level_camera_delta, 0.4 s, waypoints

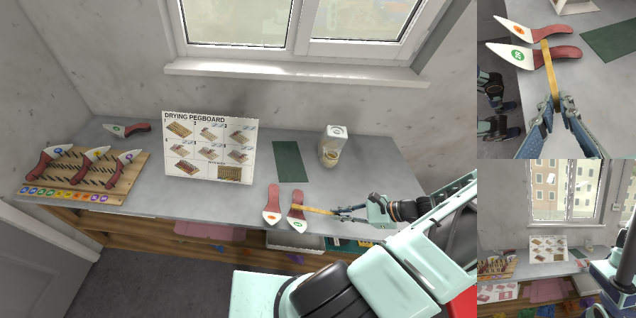R 385 717 341, -59 75 31, 23 -21 95, 13. Base. Head 6 49. Camera 762, 0 75 66, 100 0 0

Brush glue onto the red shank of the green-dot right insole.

R508502516499500500497 B500500500 E499500
